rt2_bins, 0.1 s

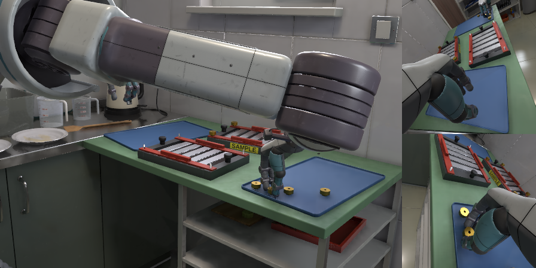R 603 -323 26, 0 0 -100, 51 86 0, 21, tips 22 36 154, 30 78 155, 5 77 154. L 627 422 164, 0 0 -100, -41 91 0, 35, tips 21 -30 154, 30 -85 154, 5 -86 154. Base. Camera -315 -945 477, 69 67 -27, 71 -71 2

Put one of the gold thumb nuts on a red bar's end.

0 128 128 128 128 128 128 244 129 134 127 128 124 127 127 126 127 128 128 128 128 128 128 181 128 128 128 128 128 128 128 128 128 128 128 128
